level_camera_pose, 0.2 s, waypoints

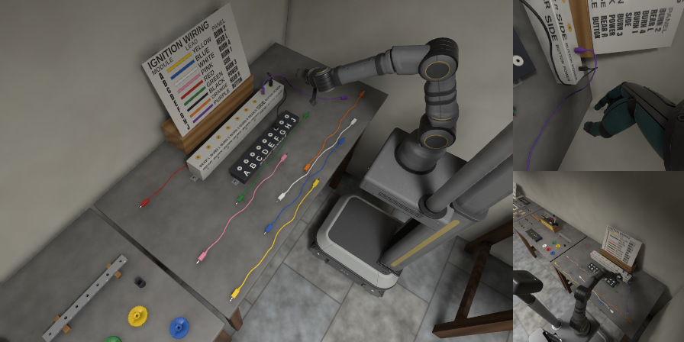R 203 830 925, 36 76 54, -78 -7 62, 16, tips 13 19 104, 13 59 105, 5 36 62. Base. Camera 1873, 1 85 52, 100 -1 0
R551708481536576554422493562016t500500500i500500500m500500500 B500500500

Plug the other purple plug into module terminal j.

R566708484545578543436495577016t500499500
